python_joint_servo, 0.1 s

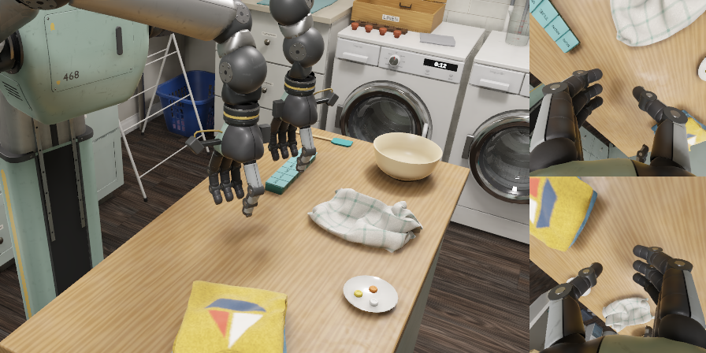R joints 123 2 -118 88 -68 29 9, 546 0 164, 7 -7 -100, -96 27 -8, 43, tips 0 -31 145, 23 30 147, 0 30 147, -23 30 146. L joints 126 36 -122 110 -72 24 -42, 507 205 157, 0 0 -100, 93 -36 0, 43, tips 0 31 145, 23 -30 146, 0 -30 147, -23 -29 147. Torso joints 742. Base. Camera 1120 -639 708, -55 67 -50, 75 65 6
right.servo_j([2.149, 0.041, -2.058, 1.543, -1.195, 0.514, 0.157])
right.gripper.move(0.043)
right.move_thumb(0.000, -0.031, 0.145)
right.move_index(0.023, 0.030, 0.147)
right.move_middle(0.000, 0.030, 0.147)
right.move_ring(-0.023, 0.030, 0.146)
left.servo_j([2.205, 0.628, -2.125, 1.913, -1.261, 0.418, -0.727])
left.gripper.move(0.043)
left.move_thumb(0.000, 0.031, 0.145)
left.move_index(0.023, -0.030, 0.146)
left.move_middle(0.000, -0.030, 0.147)
left.move_ring(-0.023, -0.029, 0.147)
torso.move(0.742)
base.move(0.000, 0.000, 0.000)

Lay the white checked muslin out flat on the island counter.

right.servo_j([2.148, 0.040, -2.059, 1.541, -1.194, 0.514, 0.157])
right.gripper.move(0.044)
right.move_index(0.023, 0.029, 0.147)
right.move_middle(0.000, 0.029, 0.147)
right.move_ring(-0.023, 0.029, 0.146)
left.servo_j([2.206, 0.630, -2.125, 1.914, -1.261, 0.417, -0.728])
left.move_thumb(0.000, 0.030, 0.145)
left.move_middle(0.000, -0.029, 0.147)
base.move(0.000, 0.000, 0.004)
